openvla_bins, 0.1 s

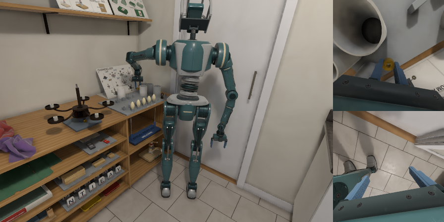R 469 322 1644, -4 91 41, 100 5 -1, 110. L -299 -241 1883, -4 91 41, -100 -1 -8, 29. Base. Camera 1421, 5 -91 -41

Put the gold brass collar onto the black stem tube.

128 128 128 128 128 128 255 128 113 121 128 128 128 46 128 128 128
